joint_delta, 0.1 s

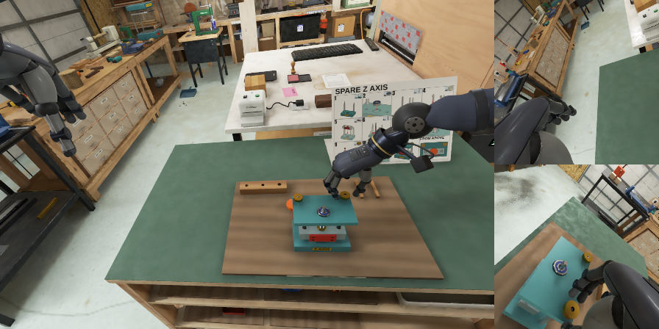R joints 58 69 -84 107 89 -37 -29, 464 -256 175, 0 -1 -100, 52 85 0, 32, tips 15 23 124, 24 70 125, 6 71 125, -10 41 65, -21 39 59. L joints 85 45 -56 102 62 -97 46, 583 221 497, 0 0 -100, -100 0 0, 96, tips 15 12 123, 21 -106 124, 4 -106 125, -13 -107 122, -28 -104 102. Torso joints 906. Base. Camera 188 97 646, 72 -26 -64, -44 -89 -13

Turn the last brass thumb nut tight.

R502459529419666381201501t500500500i500499500m500500500r500499501l500500500 L500500500499500500499500 B500500500
